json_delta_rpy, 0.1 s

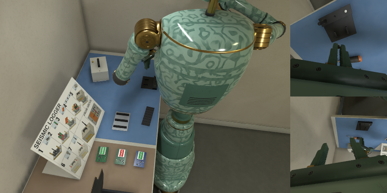R 397 -125 392, 24 47 -85, -97 1 -26, 58. L 301 206 135, 1 0 -100, -71 70 -1, 7. Base. Camera -752 301 1040, 66 -6 -75, -4 -100 5

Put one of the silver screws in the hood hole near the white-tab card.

{"left": {"position": {"x": 9.3, "y": 25.4, "z": 2.9}, "rotation": {"roll": 0.1, "pitch": 0.2, "yaw": 6.6}, "grip": 0.00}}
